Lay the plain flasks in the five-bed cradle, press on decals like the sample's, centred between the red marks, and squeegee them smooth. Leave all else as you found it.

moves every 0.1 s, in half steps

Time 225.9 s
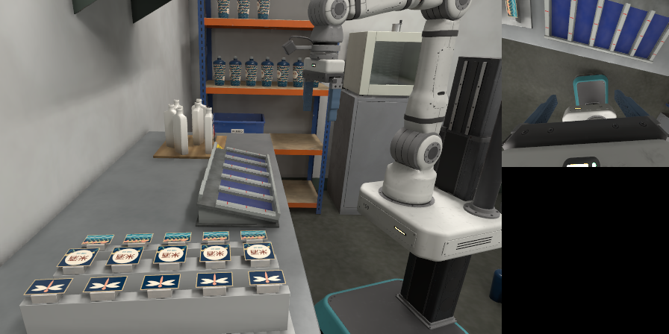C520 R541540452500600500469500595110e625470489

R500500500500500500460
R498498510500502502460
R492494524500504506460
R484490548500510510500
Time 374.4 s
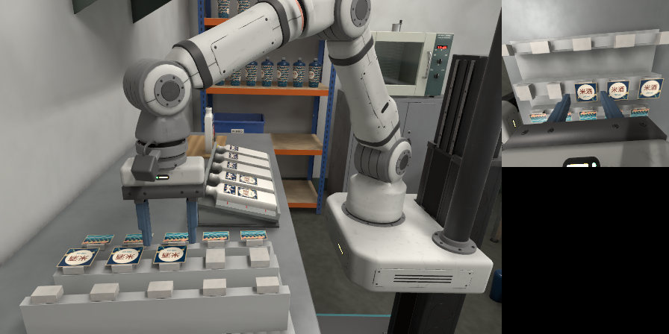C520 R469571361500600500401501489057e538485414

R499514503
R499520504500502500500
R499524504501502502500
R499524503
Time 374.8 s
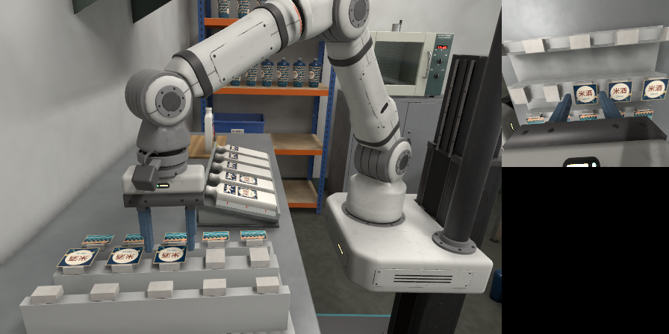C520 R468575362500600500400500491053e537485414

R500520500
R500514500
R500508500500500500490
R500504500
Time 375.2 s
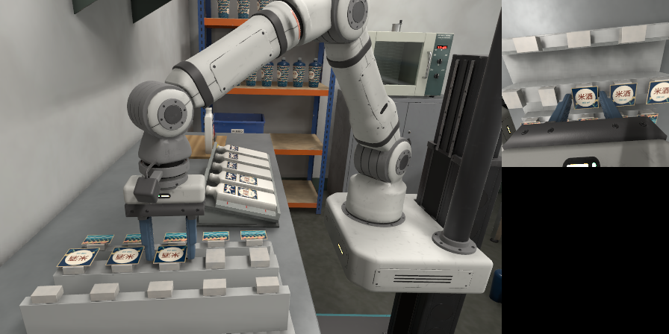C520 R468579362500600500400500491053e537486414

R500504500
hold
R500502500
R500500500500500500504
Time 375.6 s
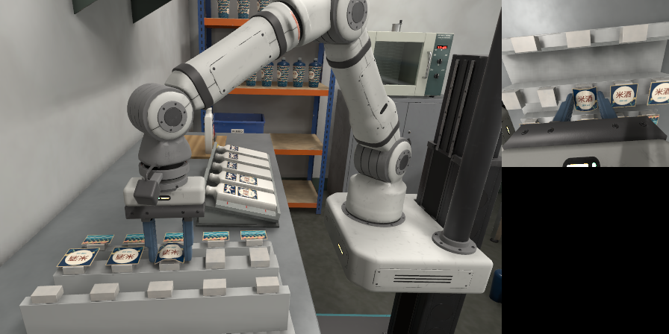C520 R468579362500600500400500491043e536486414

hold
R500500500
hold
R500500500500500500497
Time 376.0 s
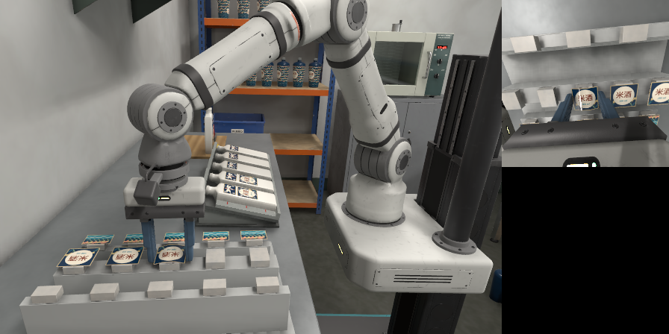C520 R468580362500600500400500491047e536486414

hold
hold
hold
hold
hold
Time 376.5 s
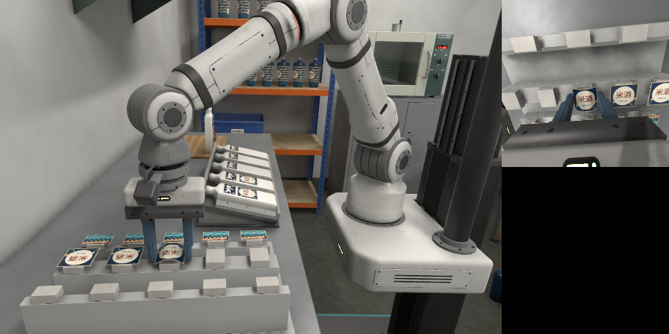C520 R468580362500600500400500491044e536486413

R500500500500500500497
R500498500500500500509
hold
hold
